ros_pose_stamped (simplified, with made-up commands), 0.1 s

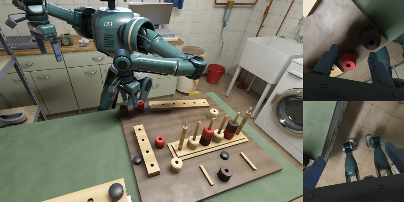R 416 22 268, 0 0 -100, 0 -100 0, 110. L 293 345 99, -13 1 -99, -8 -100 0, 56. Base. Camera 706 734 544, -66 -44 -61, -58 81 4
right_pose: {position: {x: 0.4160, y: 0.0217, z: 0.2682}, orientation: {x: 1.000, y: 0.000, z: 0.000, w: 0.001}}
right_gripper: {position: 0.1100}
left_pose: {position: {x: 0.2934, y: 0.3449, z: 0.0990}, orientation: {x: -0.997, y: 0.038, z: 0.067, w: 0.003}}
left_gripper: {position: 0.0560}
base: {forward: 0.0000, left: 0.0000, turn_left: 0.000}

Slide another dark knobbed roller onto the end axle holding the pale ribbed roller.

right_pose: {position: {x: 0.4160, y: 0.0212, z: 0.2684}, orientation: {x: 1.000, y: 0.000, z: 0.000, w: 0.000}}
left_pose: {position: {x: 0.2973, y: 0.3171, z: 0.0910}, orientation: {x: -0.996, y: 0.051, z: 0.071, w: 0.003}}
